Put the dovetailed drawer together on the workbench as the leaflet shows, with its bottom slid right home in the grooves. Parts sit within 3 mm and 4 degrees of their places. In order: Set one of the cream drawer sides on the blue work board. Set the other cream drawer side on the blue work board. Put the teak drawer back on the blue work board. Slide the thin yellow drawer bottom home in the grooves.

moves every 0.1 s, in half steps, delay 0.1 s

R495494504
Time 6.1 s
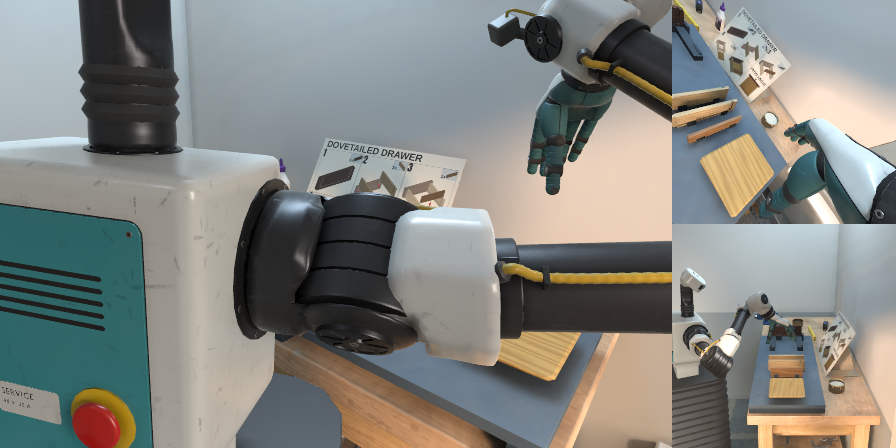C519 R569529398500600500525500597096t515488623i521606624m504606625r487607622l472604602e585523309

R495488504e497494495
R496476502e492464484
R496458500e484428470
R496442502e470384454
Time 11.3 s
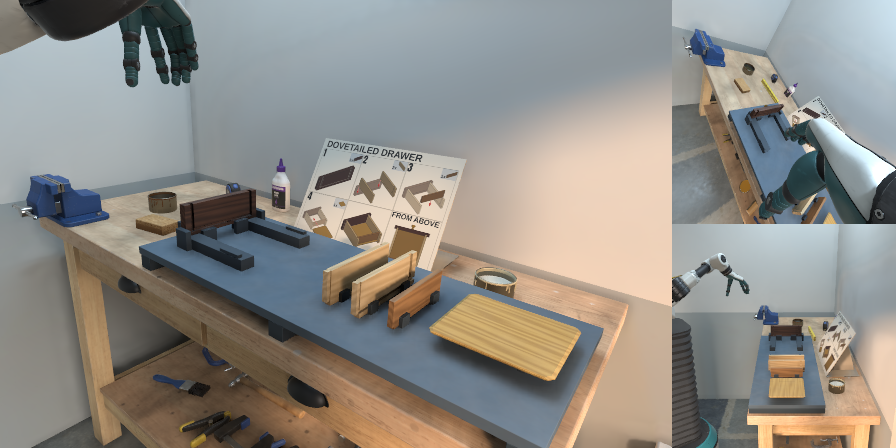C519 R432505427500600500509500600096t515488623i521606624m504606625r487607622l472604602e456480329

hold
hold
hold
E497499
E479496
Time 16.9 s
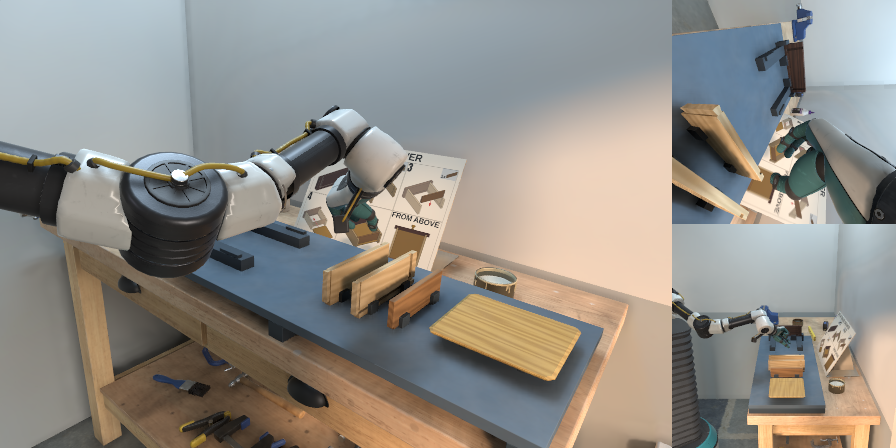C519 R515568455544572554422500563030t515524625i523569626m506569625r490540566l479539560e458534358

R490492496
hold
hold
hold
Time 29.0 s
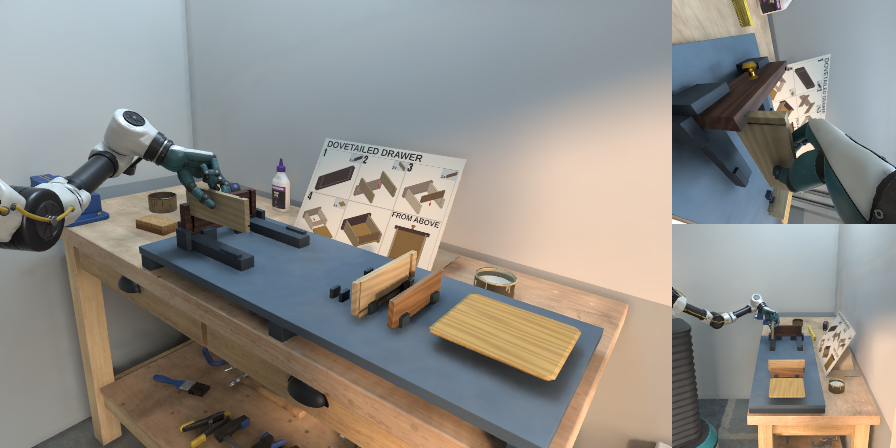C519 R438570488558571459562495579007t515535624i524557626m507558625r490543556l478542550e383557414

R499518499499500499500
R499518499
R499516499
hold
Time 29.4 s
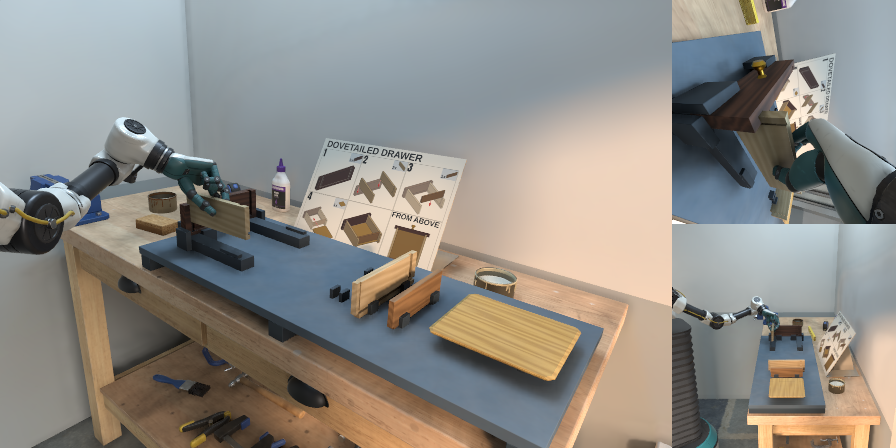C519 R439574488558570458562496579007t515535624i524557626m507558625r490543556l478542550e383557413

hold
hold
hold
hold
R496508499
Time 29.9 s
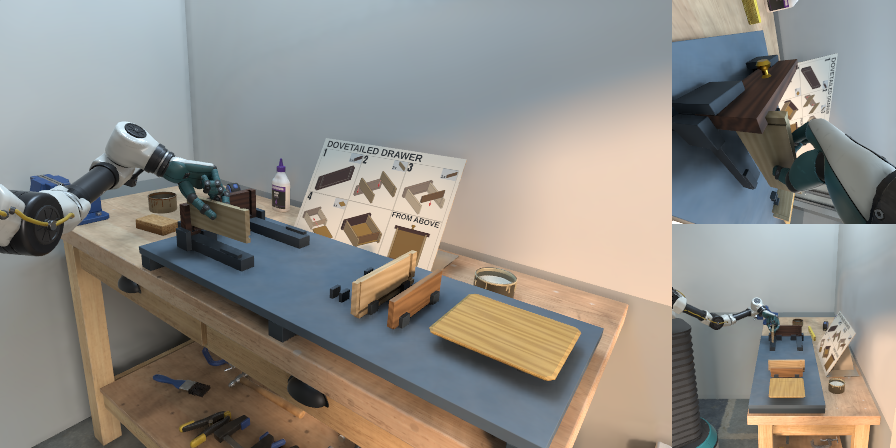C519 R439576488558570458562496579007t515535624i524557626m507558625r490543556l478542550e383558413

R497520500500498500500
R497526497501498501500
R500522497503500503500
R497518497504500504500
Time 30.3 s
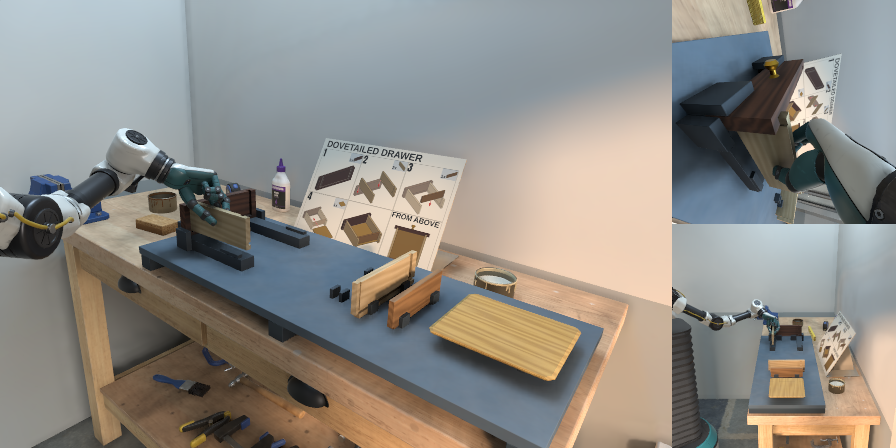C519 R439580488558571459561496579007t516535624i524557626m507558625r490543556l478542550e383559412

R497514497504500504500t503518494i497488495m499494497
R497508497
R499502499503500503500
R497500497
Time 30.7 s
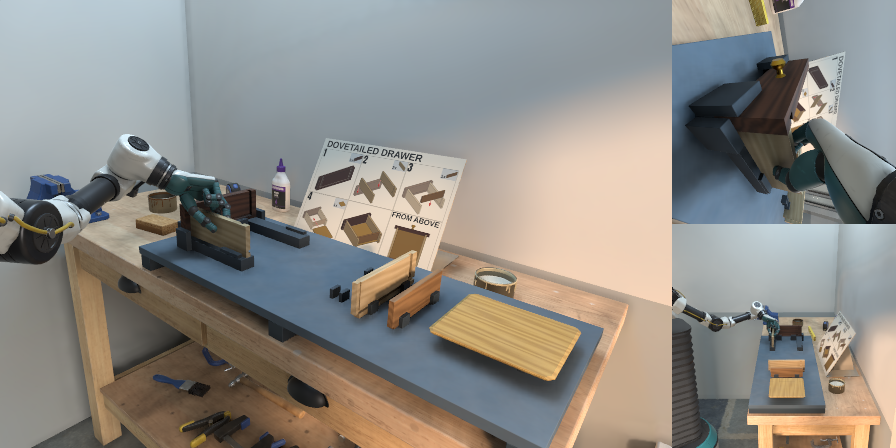C519 R439583488556573461561495579007t515535624i524557626m506558625r490543556l478542550e383560411

R496498496501502501500
R496498496500504500500
R494498497500506500500
hold
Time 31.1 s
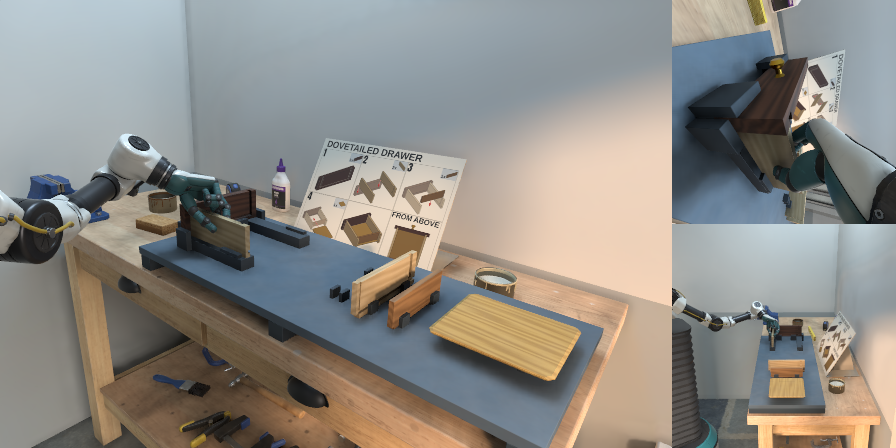C519 R438583488555574460563495578007t515536624i524557626m506558625r490543556l478542550e383560411

R496498496
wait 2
Rt504516494
Rt502508498i499494498m500497499
Rt500499500i500501500m500501500
Rt500498500i500502500m500502500
Rt500496500i500504500m500504500
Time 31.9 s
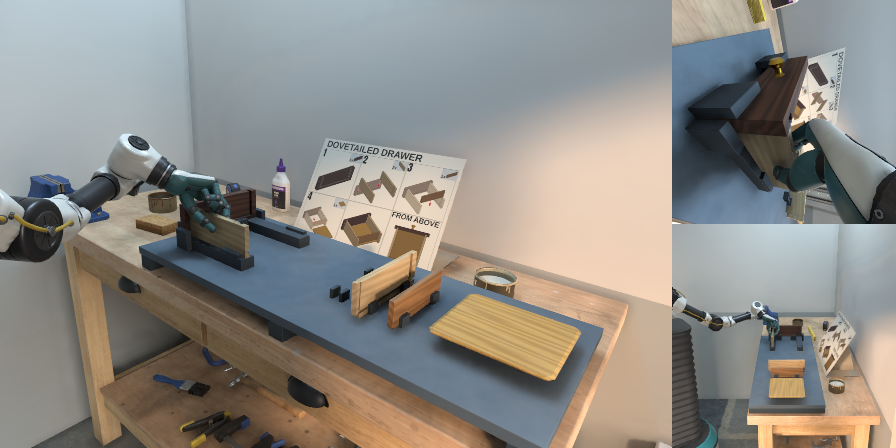C519 R438583488554574460564495577009t514535625i524559627m506560625r490543556l478542550e383559411

Rt500492500i500509499m500507500r500498502l500499502
Rt500494500i499508499m500507500r500499504l500499503
Ri500504499m500503500r500497505l501498506
Rr500499506l501498505
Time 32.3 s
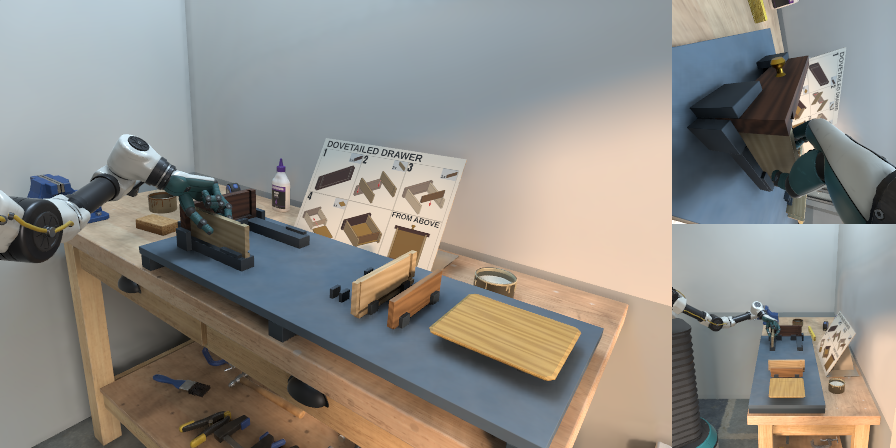C519 R438584488554574459564495577024t514528624i524567626m506567625r490542558l478541553e383560411

R499480499t501496500i500502500m500502500l500500502
R499456499m500503500r500500504l500500502
R499428499r500500502
R499410496500498500500t500499500r500500502l501499503
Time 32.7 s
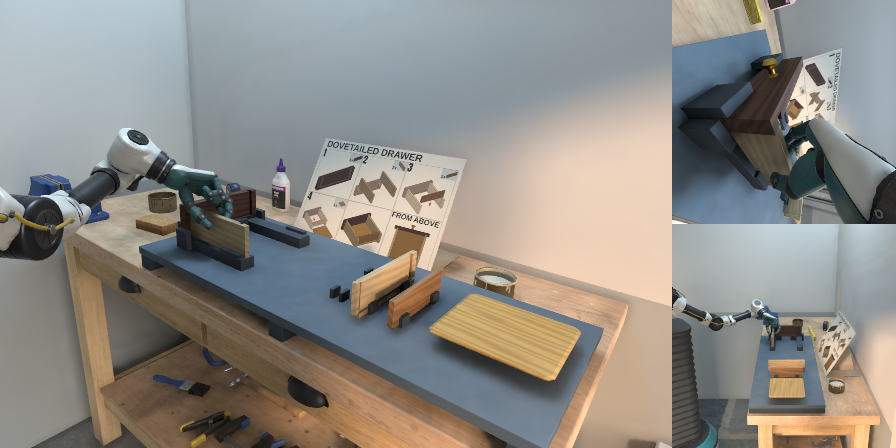C519 R438579488554574460564495577029t515525624i524569625m506569625r490540564l478539557e383559412

R507418490500488500500l500500502
R522444480499476501500r500500501
R537474471497466500500l500500501
R541488470499460499500
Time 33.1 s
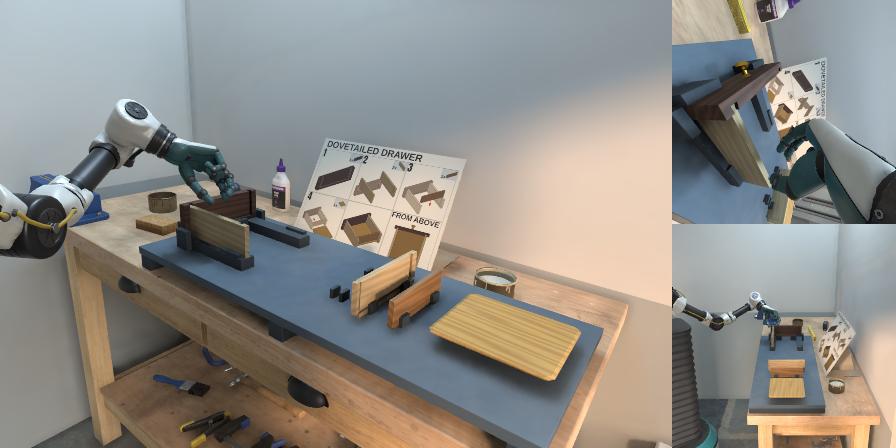C519 R441566486558574465555496583030t515524624i524569625m506569625r490540566l478539559e384558412

R544496470499458499500
R542498471499460499500
R542498471499460499500
R542498471500460500500
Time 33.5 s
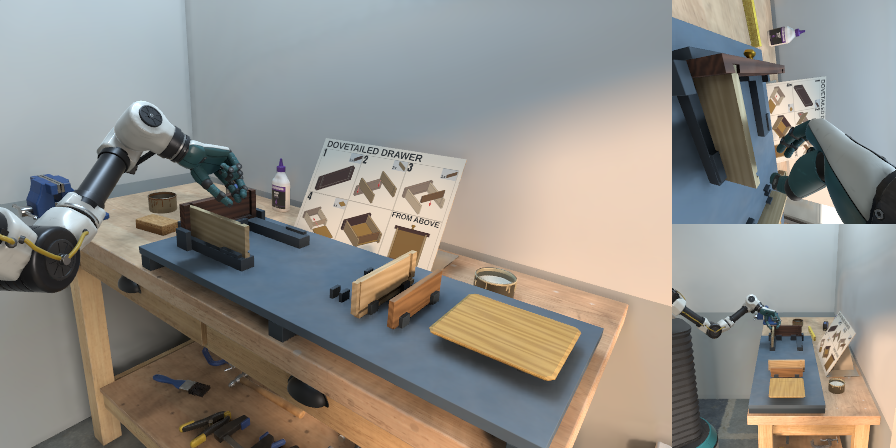C519 R450565481566573482530497595030t515524624i524569625m506569625r490540566l478539560e392568403

R544496473500458500500
R545496474500460500500
R546498473500460500500
R545498474499460501500
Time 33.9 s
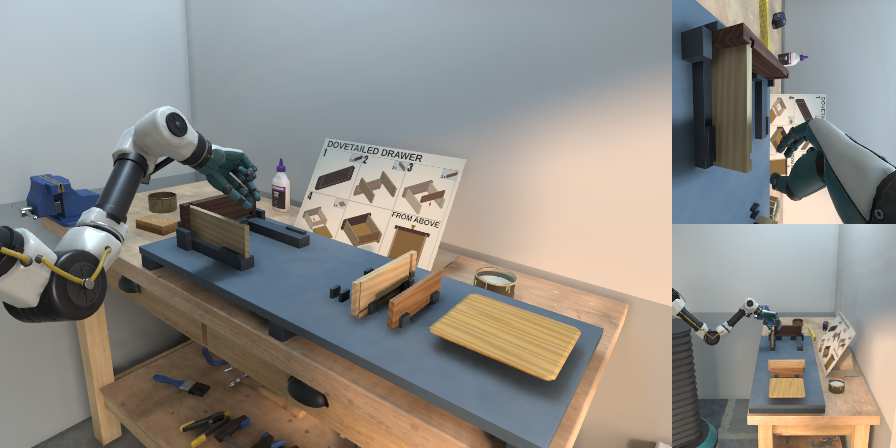C519 R461566477568573503499497600030t515524624i524569625m506569625r490540566l478539560e411573389

R545498474499458501500
R545496474500458500500
R545498471500460500500
R545498471499460501500
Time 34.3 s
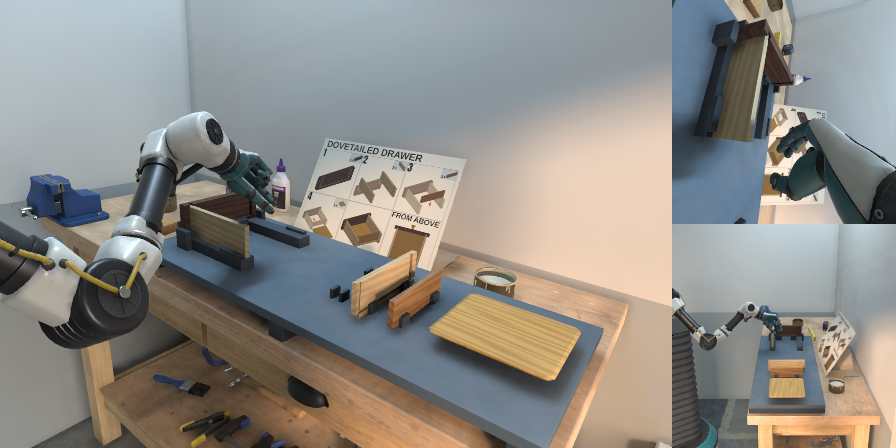C519 R469566473566573519475498597030t515524624i524569625m506569625r490540566l478539560e427570377

R545498471499458501500
R546498470499458501500
R545498469499460501500
R544498467499460501500
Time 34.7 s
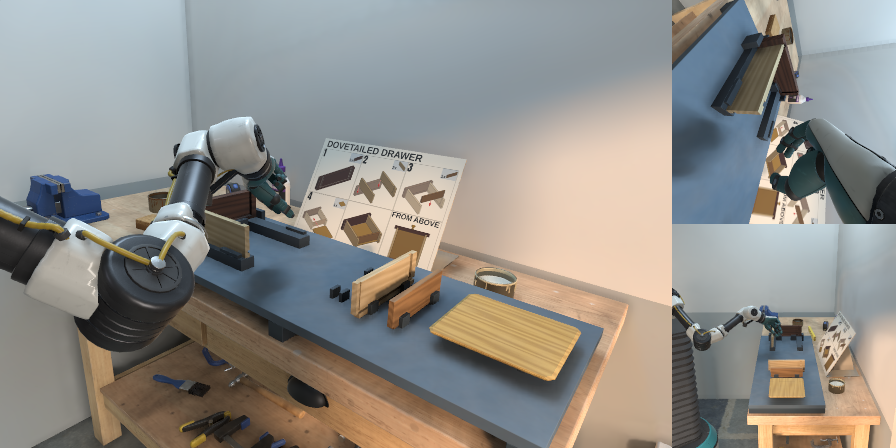C519 R479566467557573537446500584030t515524624i524569625m506569625r490540566l478539560e451551355

R542498469499460501500
R542496466499460501500
R541496464499460501500
R539496463500462500500
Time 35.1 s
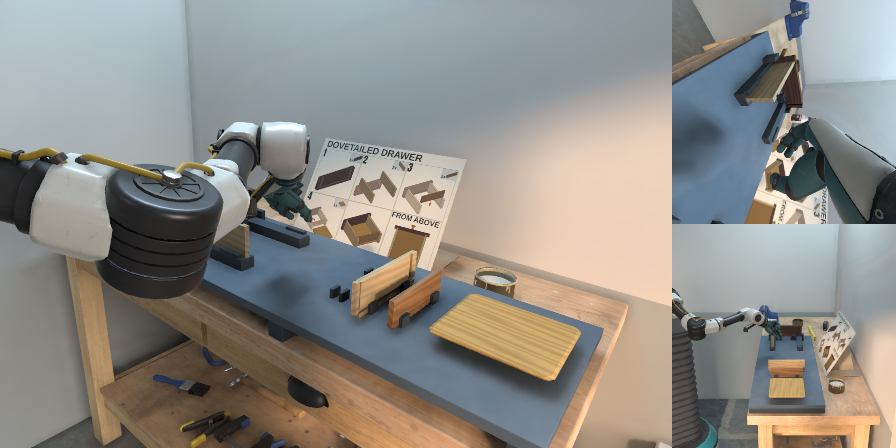C519 R486567462547574549427501569030t515524624i524569625m506569625r490540566l478539560e459534348

R536496460500462503500
R532496459499460501500
R525496463499462501500
R518498470499470501500
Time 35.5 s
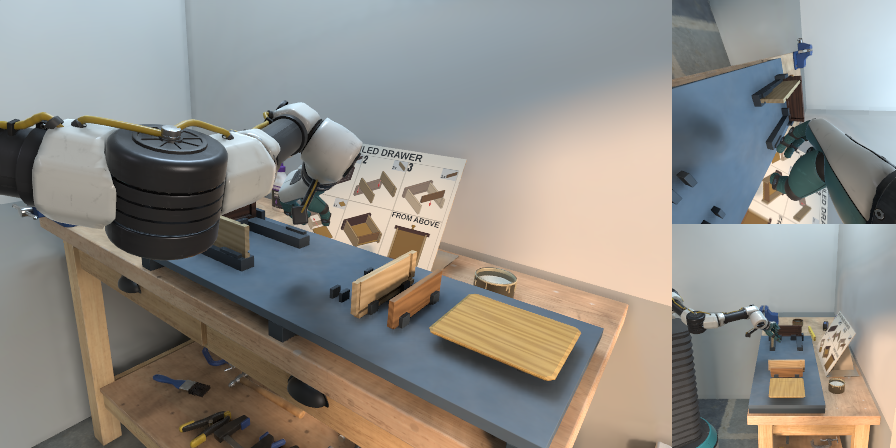C519 R493566455533574559412501548030t515524624i524569625m506569625r490540566l478539560e462524347

R508498480499482501500
R500498489500492500500
hold
hold
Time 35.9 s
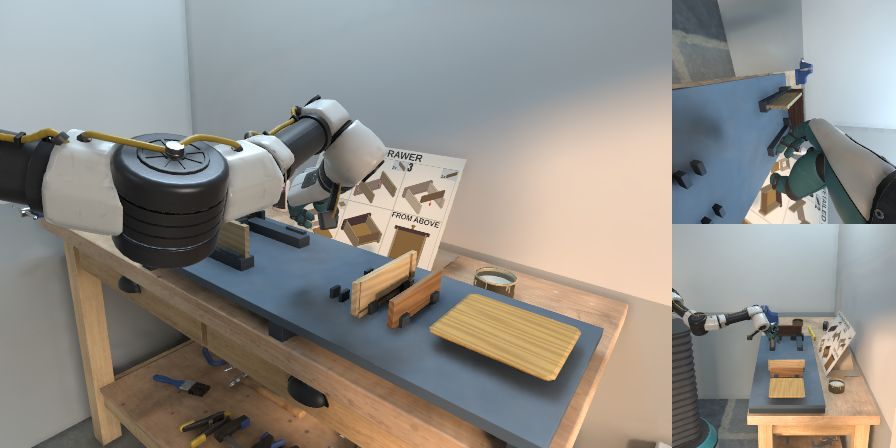C519 R495567452525574562407500537030t515524624i524569625m506569625r490540566l478539560e461527350

R496498499
hold
B505500495
B514501487
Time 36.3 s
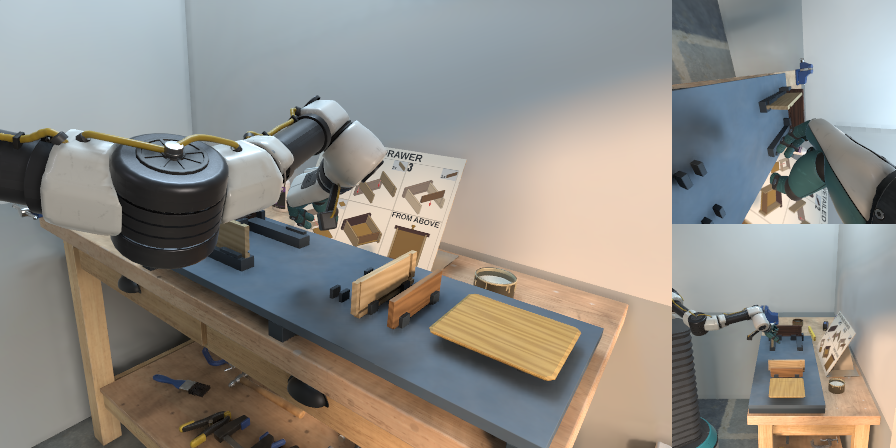C519 R495567452525574562407500538030t515524624i524569625m506569625r490540566l478539560e461527350

B523502478
B531502471
B538501464
B543501459
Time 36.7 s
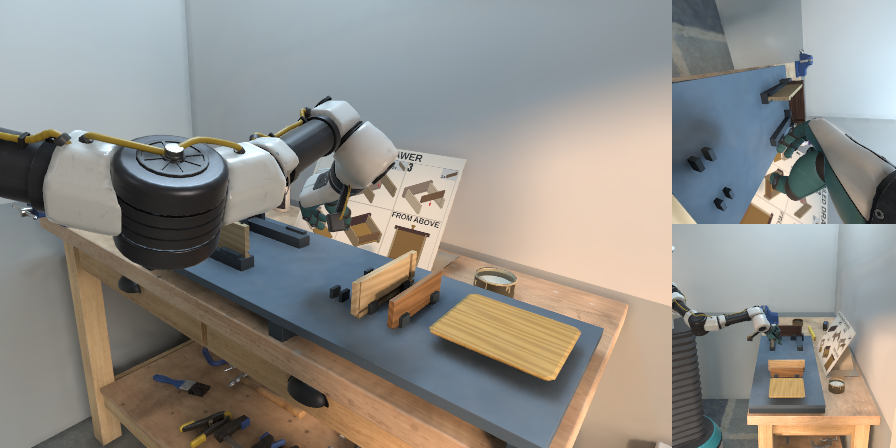C519 R502567451530574560410500544030t515524624i524569625m506569625r490540566l478539560e461528352

B545502457
B546502456
B544502458
B541502461
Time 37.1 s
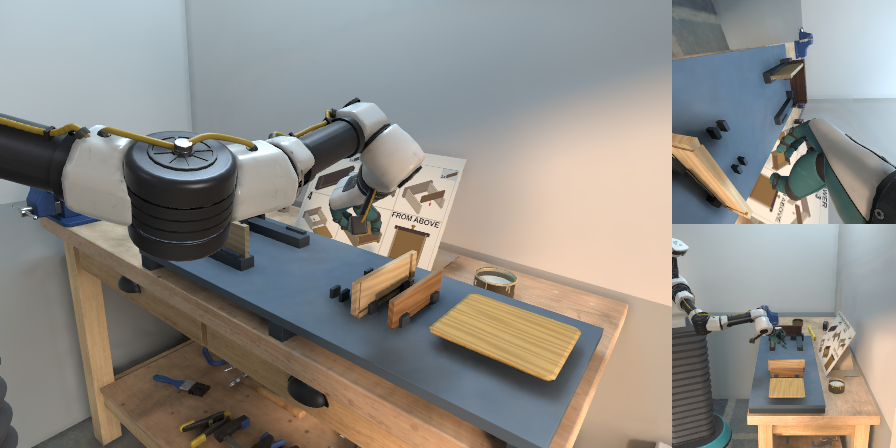C519 R517567448537574556417500556030t515524624i524569625m506569625r490540566l478539560e463527355

B536501466
B528501473
B519501482
B509501491
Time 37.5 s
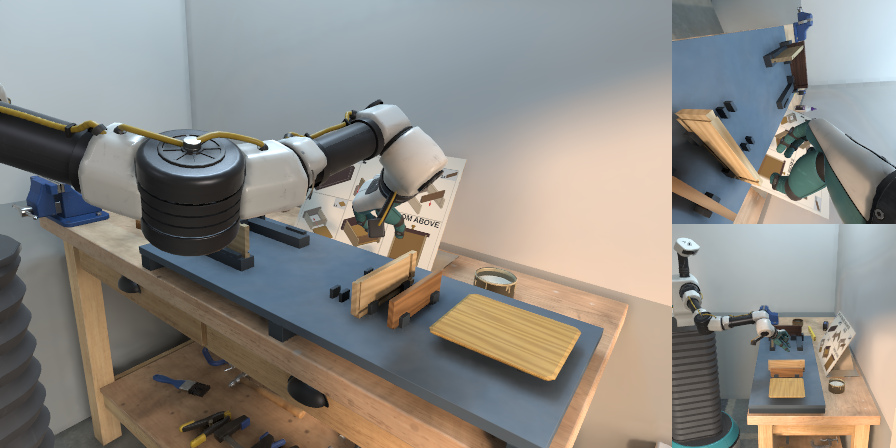C519 R527567445542574552422500563030t515524624i524569625m506569625r490540566l478539560e464527357

hold
hold
hold
hold
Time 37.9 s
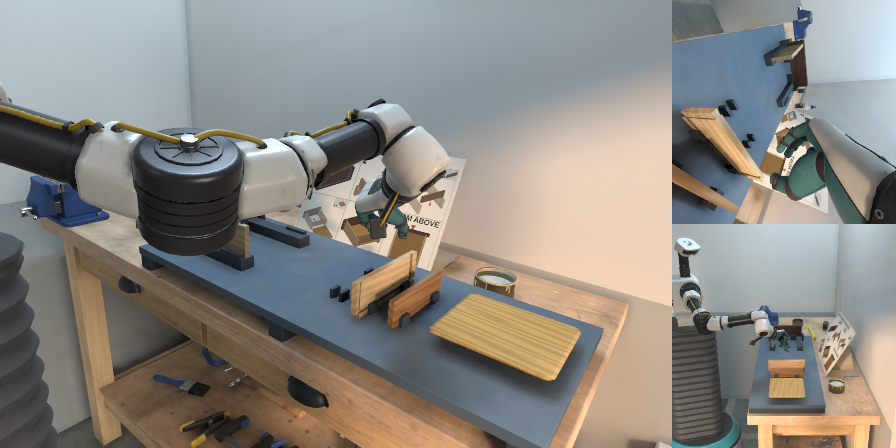C519 R527566444543574552423500564030t515524624i524569625m506569625r490540566l478539560e464527357

hold
hold
hold
hold
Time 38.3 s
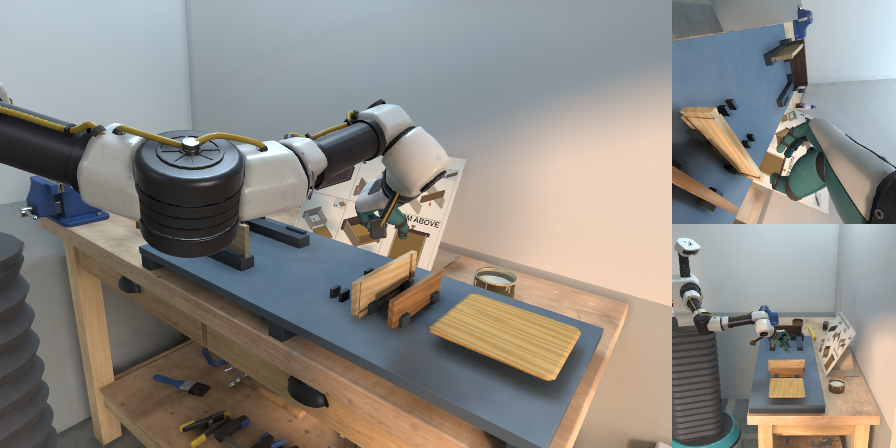C519 R527567444543574551423500564030t515524624i524569625m506569625r490540566l478539560e464527357

R495518497
R495542497
R496562495
R497564496
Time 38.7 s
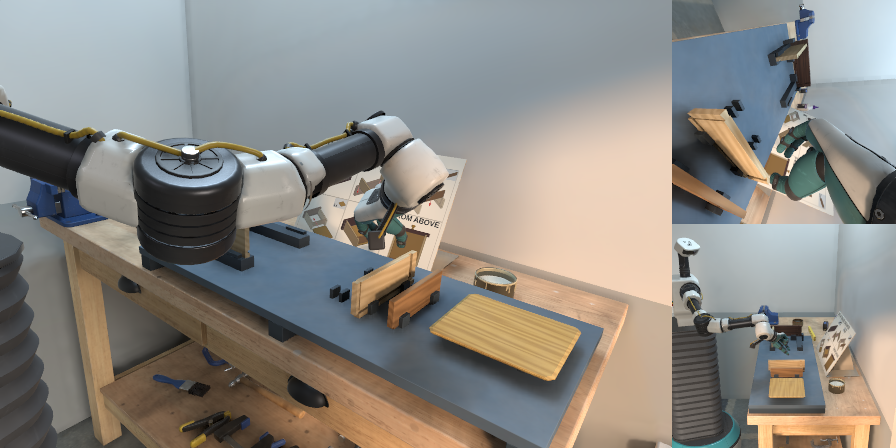C519 R527572444543574552423500564030t515524624i524569625m506569625r490540566l478539560e463529358

R497564496
R497562496
R496556495
R495544497500500500500
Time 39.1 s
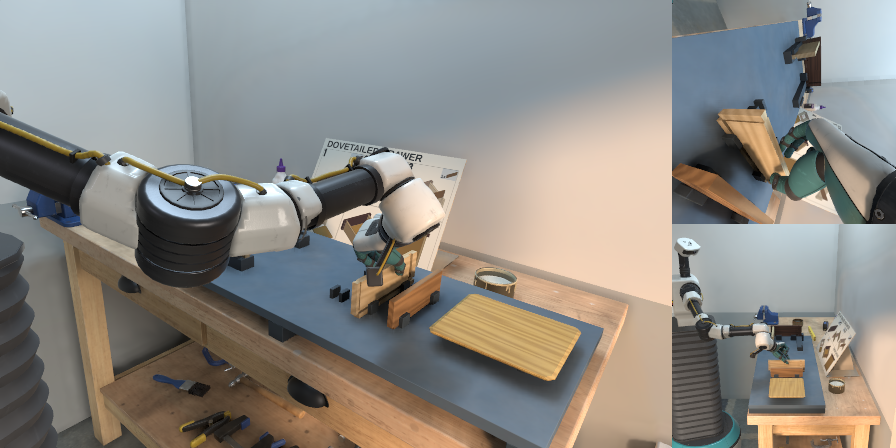C519 R527586443543574552423500564030t515524624i524569625m506569625r490540566l478539560e462537360

R496524498
hold
hold
hold
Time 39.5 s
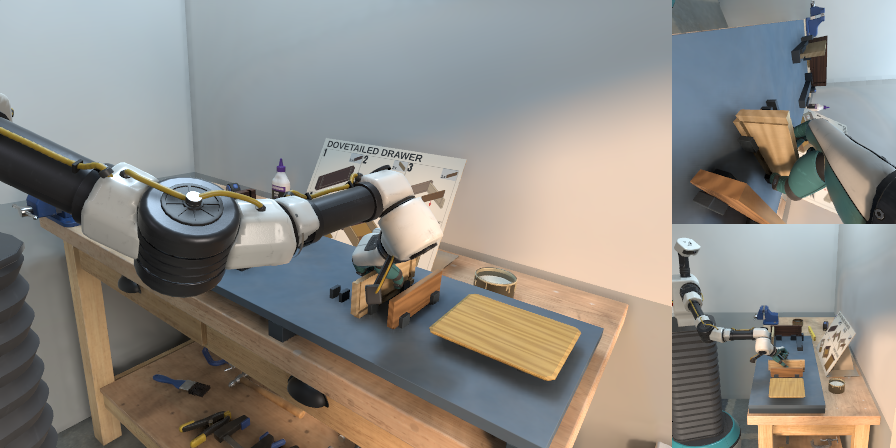C519 R527591443543574552423500564030t515524624i524569625m506569625r490540566l478539560e461540362

Rt500505500i500495500m500495500
hold
Rt500505500i500495500m500495500
Rt500505500i500494500m500495500
Rt500504500i500495500m500495500
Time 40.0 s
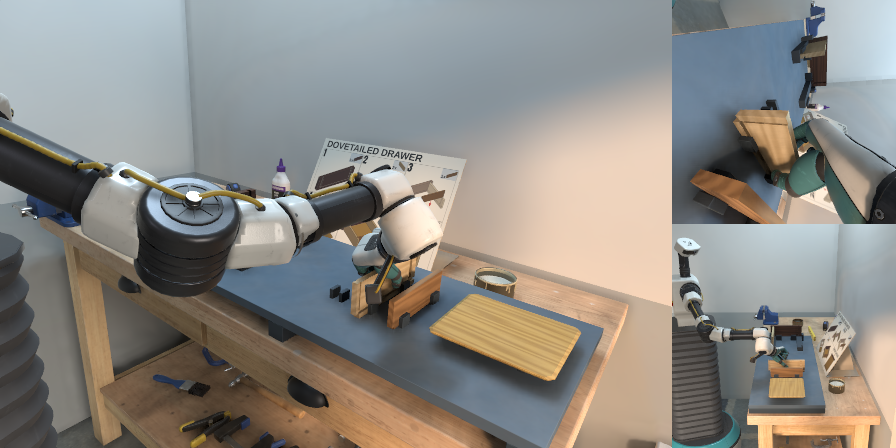C519 R527591443543574552423500564018t515530624i524563626m506563625r490540566l478539560e461540362

Rt500504500i500494500m500495500
Rt500505500i500494500m500495500
Ri500494500m500495500
Rt499500500i500499500m500494500
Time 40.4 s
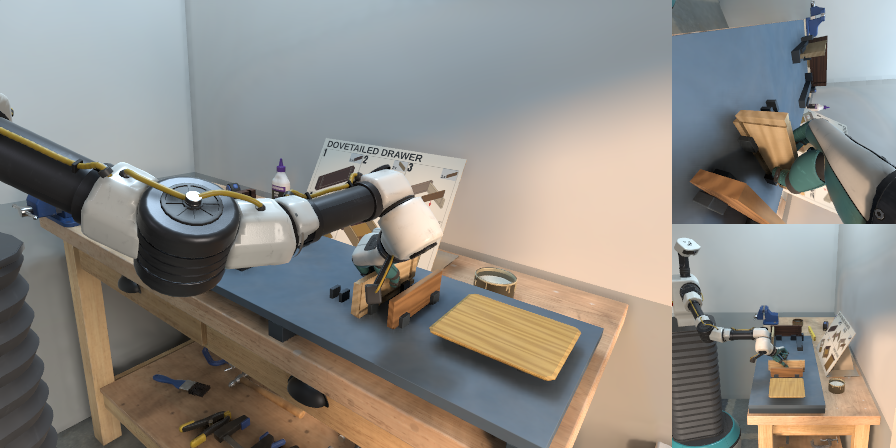C519 R527591443543574552423500564010t515533625i524558626m506558626r490540566l478539560e461540362

Rt500505498i499496498m500498498
Rt501512496i498493497m500496497r500500498l501501498
Rt502519494i498490497m499494496r500500497
R496490500t502519494i498490497m499493497l501500497
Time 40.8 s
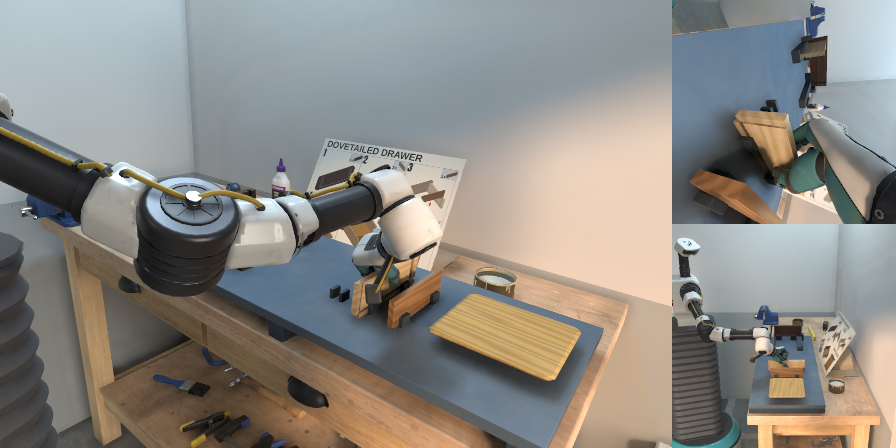C519 R527591443543574552423500564008t515534624i524557626m507557625r490540565l479539559e461540362

R496478500i498490496r500500497l501500497
R496464500t501517494m500492496r500500497
R496454498r500500497l500500498
R496450500r500500497l500500498
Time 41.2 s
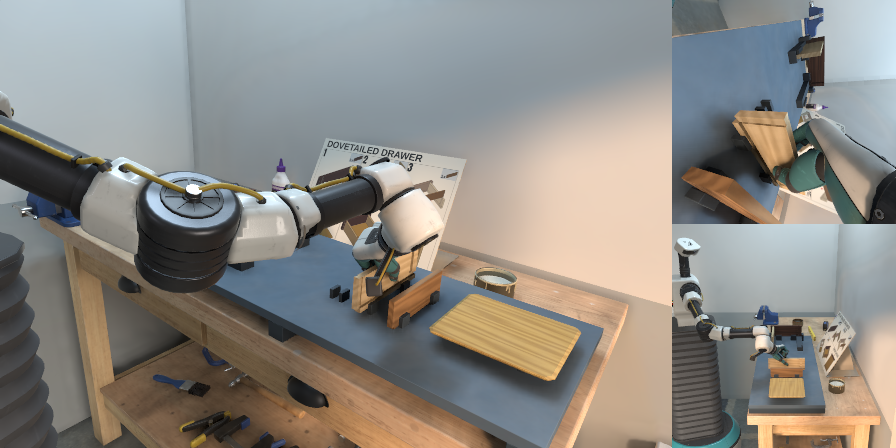C519 R527587443543574552423500564007t515535624i524557626m506557625r490540561l479540556e461539361

R496456498
R496468500t502517494r500501497l500501498
hold
R496492500
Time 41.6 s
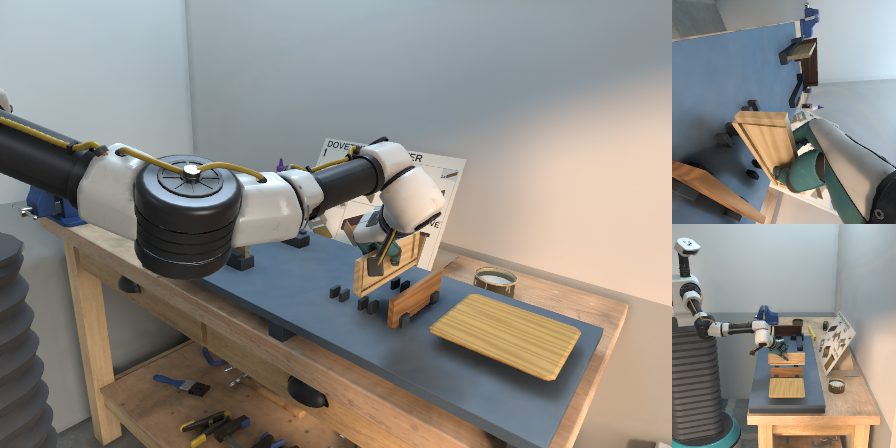C519 R527580443543574552423500564007t515535624i524557626m507557625r490540558l479540553e462534359

Rr499501499l500501498
hold
R495492502500502500500
R485474512500508500500r500501499
R472454528500518500500
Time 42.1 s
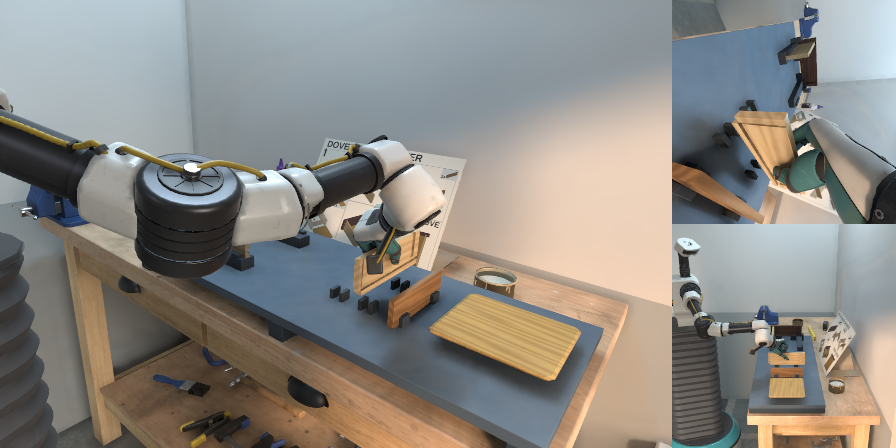C519 R526578444544574551424500565007t515535624i524557626m507557625r490542557l478541551e463532357

R458436548503528499500
R449430560503534499500
R448442559503532499500
R454460551504528502500
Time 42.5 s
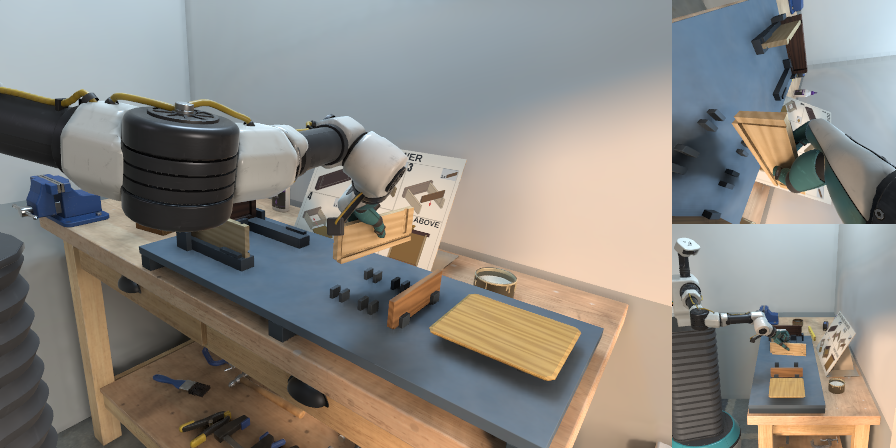C519 R520568452552574543437500578007t515535624i524557626m507557625r490542556l478541551e464520352

R461474545504524502500
R464480544504524500500
R462484548504526500500
R460484552503528499500
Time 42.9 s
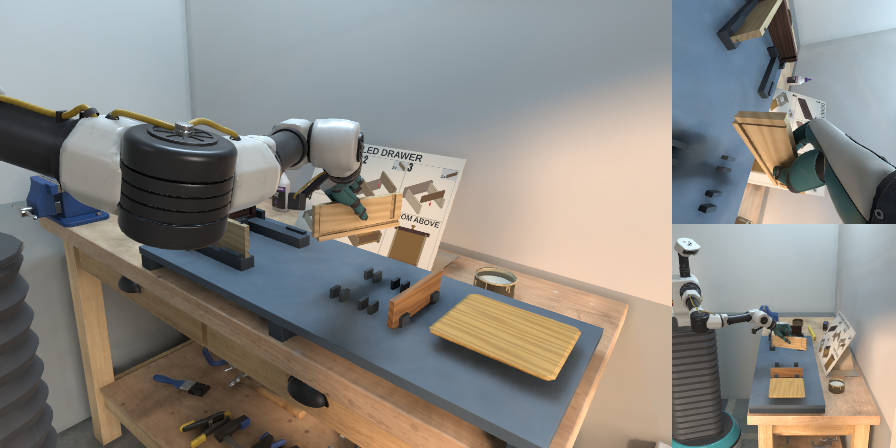C519 R513564461558574535451498587007t515535624i524557626m507557625r490542556l478541551e463524352

R458488555503530499500
R456492560504532497500
R452496563504534497500
R449496566503536499500
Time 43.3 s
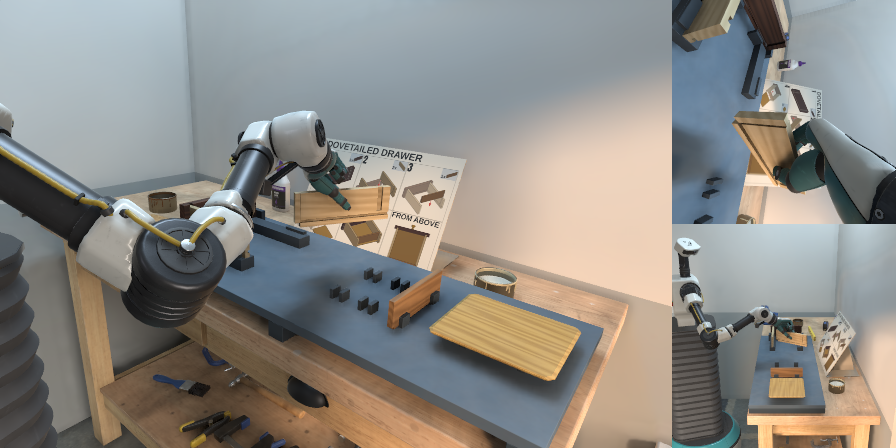C519 R505562471564573524470495595007t515535624i523557626m507557625r490542556l478541551e455554368

R448498568501540498500
R448498568501540498500
R445498568501540498500
R445498568501540498500
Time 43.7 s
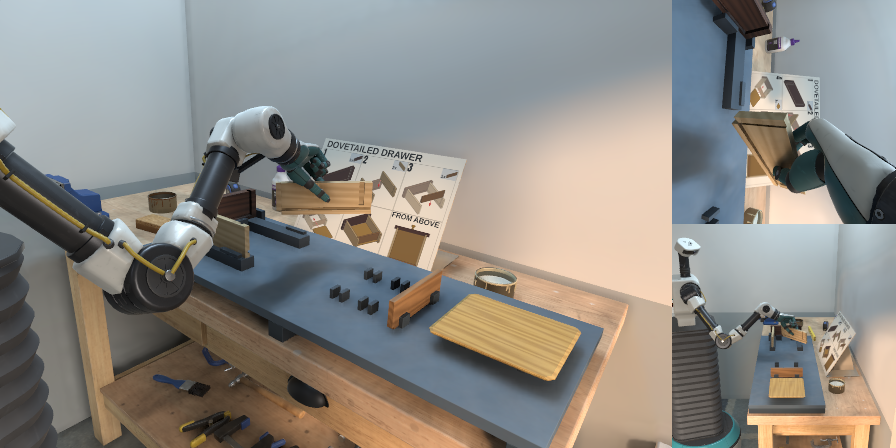C519 R494562486568573506499493600007t515535624i523557626m507557625r490542556l478541551e429573406

R445498568500540500500
R447500569500540500500
R447498569503538499500
R447498569503538499500
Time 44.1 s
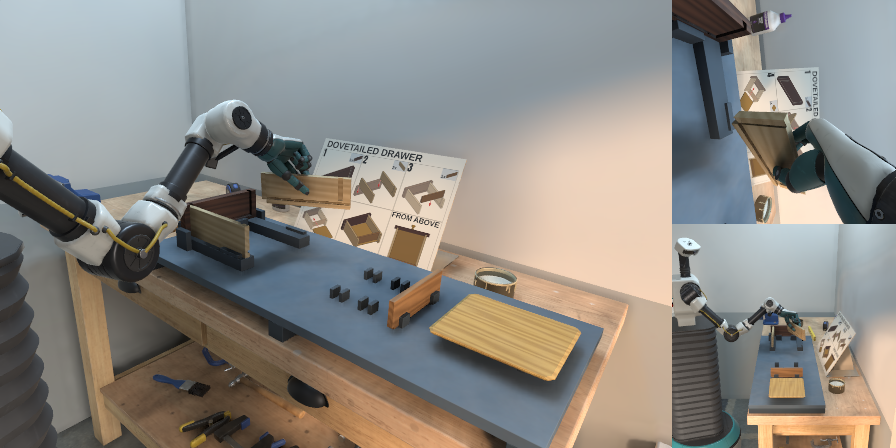C519 R485562498567574490523492597007t515535624i523557626m507557625r490542556l478541551e414572424

R447496569501540498500
R449496568501540498500
R449492568504538497500
R450490567504536497500
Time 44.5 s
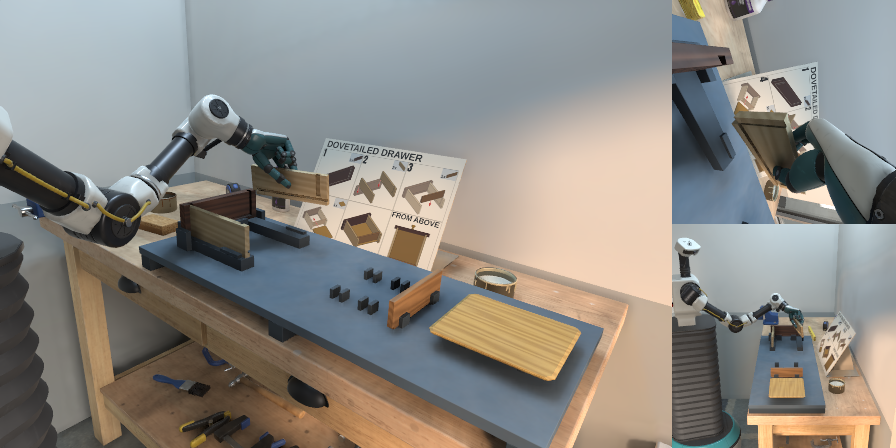C519 R474562512561574472551491586007t515535624i523557626m507557625r490542556l478541551e400559441

R456494556503530499500
R468506536503520499500
R482514518502512501500
R493512505
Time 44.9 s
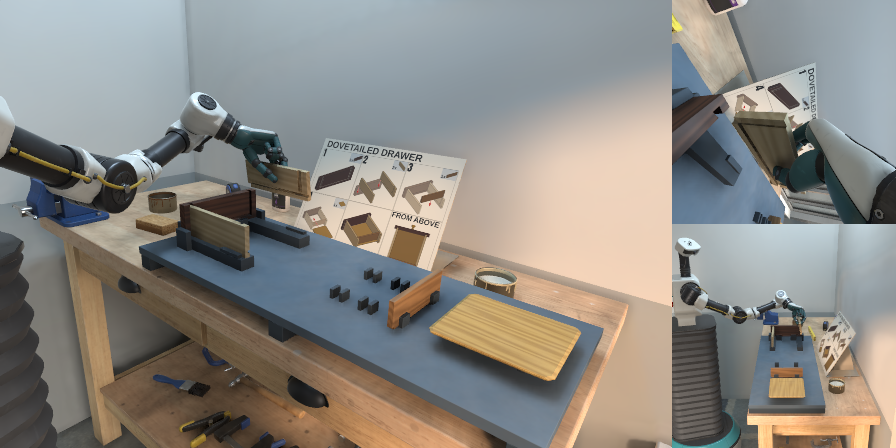C519 R467563520557574464563489577007t515535624i523557626m507557625r490542556l478541551e398551448

hold
hold
R496498498
hold
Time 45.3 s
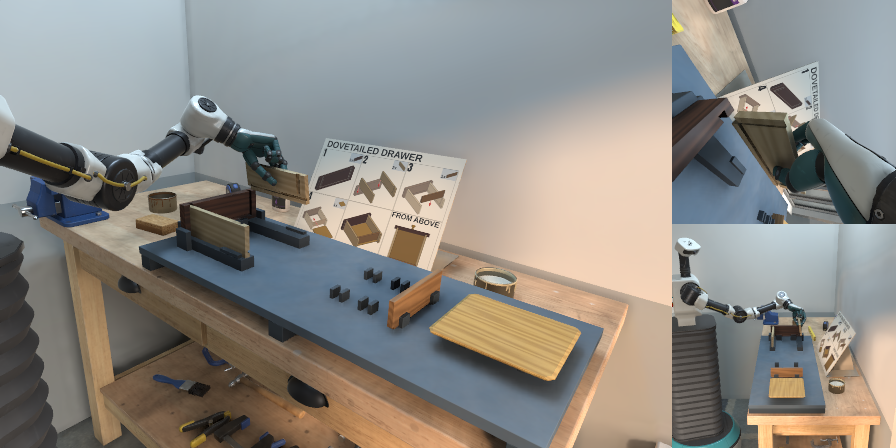C519 R467564521556574463564489576007t515535624i523557626m507557625r490542556l478541551e398550448

hold
Rt503517494i499491497r500501500
hold
hold
R495498497
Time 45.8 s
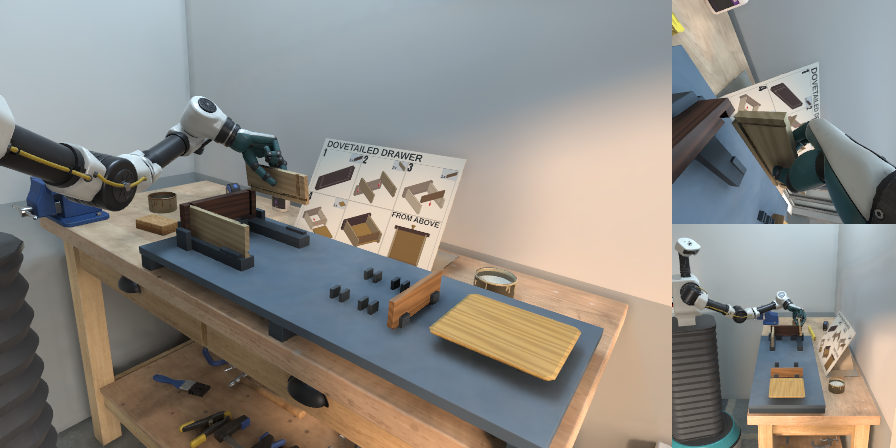C519 R467564521556574463564489576007t516535624i524557626m507557625r490543556l478541551e397550448

R493500496
R492504498
R496506500
R496504500
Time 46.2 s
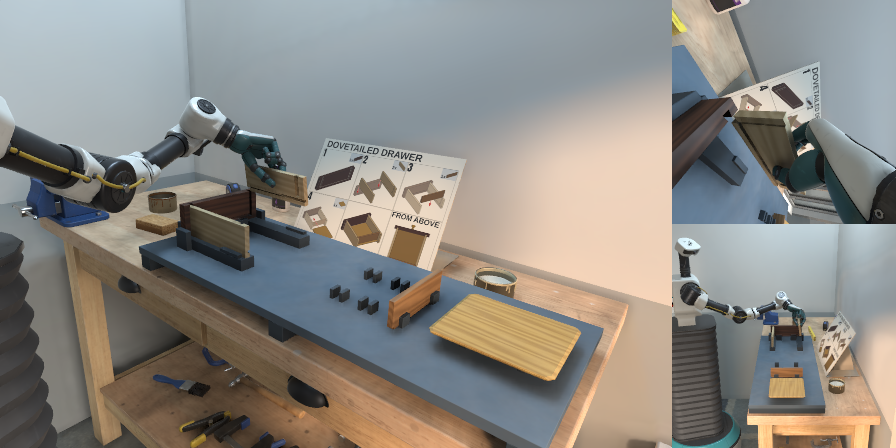C519 R467565521556574463564489576007t516535624i525557626m507557625r490543556l478541551e397550448

R496502498
R496498498
hold
hold
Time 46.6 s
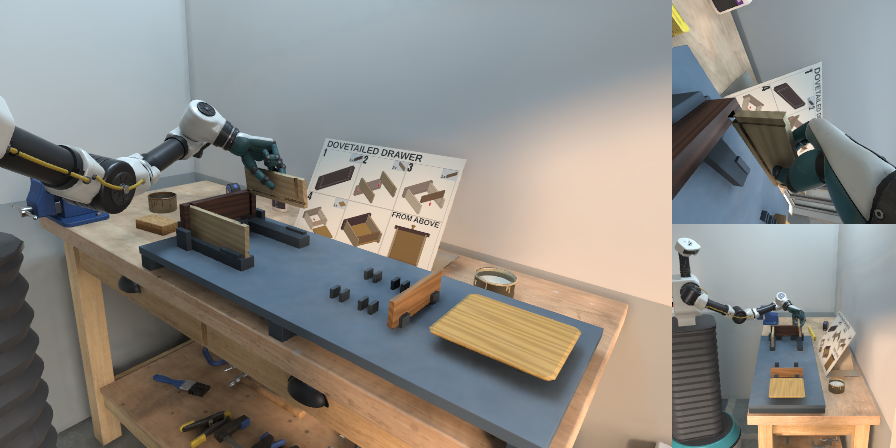C519 R466566521556574463564489576007t516535624i525557626m507557625r490543556l478541551e397551448

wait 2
R496498500
hold
R496500500
R496500500
hold
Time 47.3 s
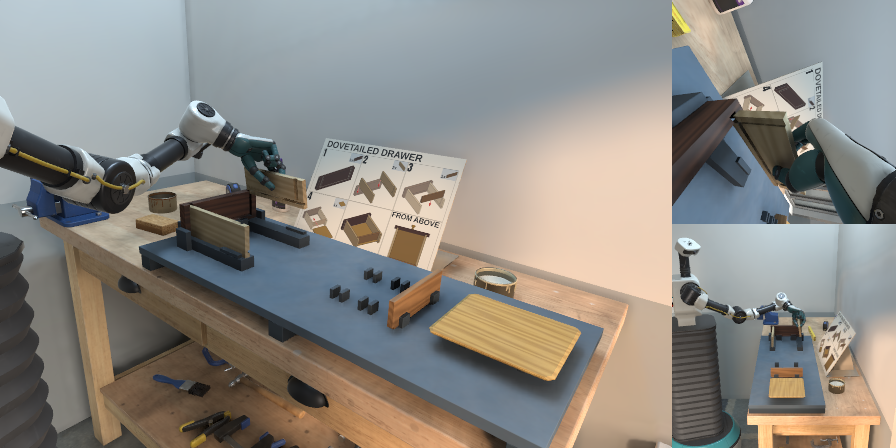C519 R466567521556574463564489576007t516535624i525557626m507557625r490543556l478541551e397551448

R496500498
R495498497
R495498497500498500500
R495496497500496500500
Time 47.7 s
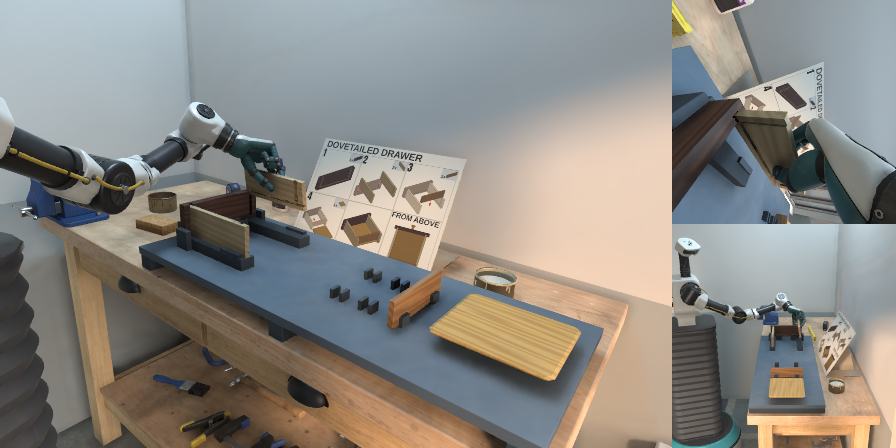C519 R466567521556574463564489576007t516535624i525557626m507557625r490543556l478541551e397551448

R495498497500496500500
R496500498498496499500
R497500501496498503500
R499502502491500504500
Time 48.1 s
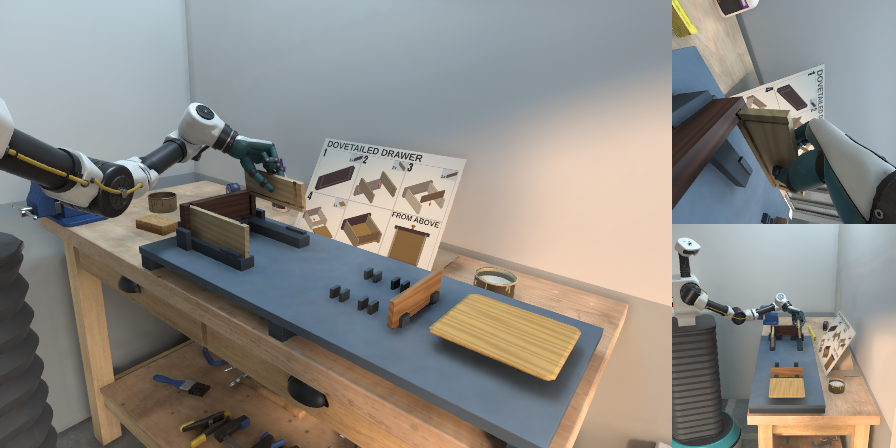C519 R466568521557574464562490578007t516535624i525557626m507557625r490543556l478541551e396552447

R500504504488504505500
R499510506486504506500
R499510506487504504500
hold
